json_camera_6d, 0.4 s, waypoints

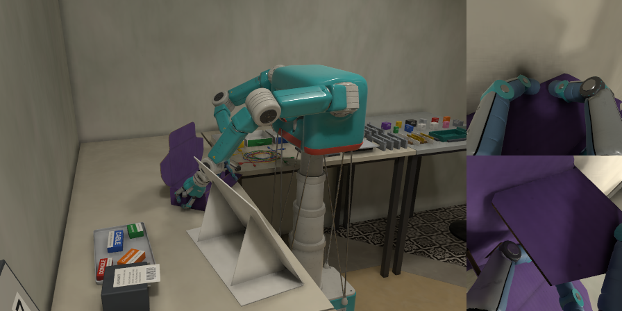R -83 95 1740, -32 78 -54, -22 -62 -76, 0, tips 0 -7 123, 98 0 107, 0 4 122, -88 0 113. L -191 175 1571, -54 65 54, -82 -25 -52, 26, tips 0 15 120, 16 0 123, 0 -24 122, -29 0 121. Base. Camera 1538, -1 -94 -34
{"right": {"position": [-0.083, 0.095, 1.740], "rotation": [0.923, 0.122, -0.365, -0.218, -0.616, -0.757], "gripper": 0.000, "thumb": [0.000, -0.007, 0.123], "index": [0.098, 0.000, 0.107], "middle": [0.000, 0.004, 0.122], "ring": [-0.088, 0.000, 0.113]}, "left": {"position": [-0.191, 0.175, 1.571], "rotation": [0.207, 0.721, -0.662, -0.816, -0.245, -0.523], "gripper": 0.026, "thumb": [0.000, 0.015, 0.120], "index": [0.016, 0.000, 0.123], "middle": [0.000, -0.024, 0.122], "ring": [-0.029, 0.000, 0.121]}, "base": [0.000, 0.000, 0.000]}

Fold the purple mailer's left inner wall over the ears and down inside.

{"right": {"position": [-0.085, 0.096, 1.739], "rotation": [0.923, 0.122, -0.364, -0.218, -0.614, -0.759], "gripper": 0.000, "thumb": [0.000, -0.005, 0.121], "index": [0.099, 0.000, 0.106], "middle": [0.000, 0.000, 0.120], "ring": [-0.086, 0.000, 0.114]}, "left": {"position": [-0.192, 0.191, 1.577], "rotation": [0.198, 0.737, -0.646, -0.803, -0.257, -0.538], "gripper": 0.020, "thumb": [0.000, 0.015, 0.120], "index": [0.015, 0.000, 0.123], "middle": [0.000, -0.019, 0.123], "ring": [-0.028, 0.000, 0.121]}, "base": [0.000, 0.000, 0.000]}
